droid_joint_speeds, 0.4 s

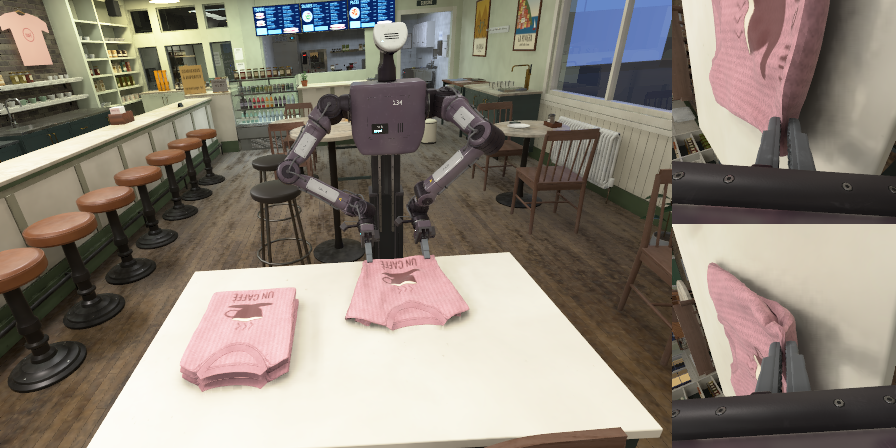R joints 30 39 -101 104 54 -53 -41, 430 -94 44, 78 5 -62, -62 -4 -78, 4. L joints 77 18 -142 108 -26 -78 -103, 417 112 44, 78 5 -63, -63 -4 -78, 7. Torso joints 832. Base. Camera 1638 -106 752, -91 -8 -42, -5 100 -7

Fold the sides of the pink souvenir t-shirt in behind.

[0.09, 0.13, 0.35, 0.20, -0.60, -0.22, 0.22, 0.99, 0.19, 0.25, 0.26, 0.12, -0.22, 0.26, -0.11, 0.93, 0.000, 0.000, 0.000, 0.000]
